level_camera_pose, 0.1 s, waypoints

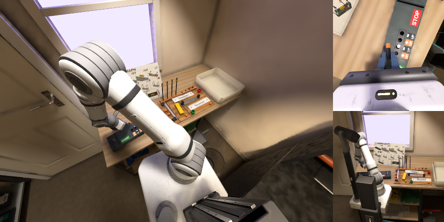R -274 664 372, 24 90 37, 84 0 -54, 12. Base. Head -23 54. Camera 776, 0 81 59, 100 0 0
R432666343524590537584500446012 B500500500 E500500

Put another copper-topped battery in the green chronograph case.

R435662345512598519584500446000 B501500500 E502500
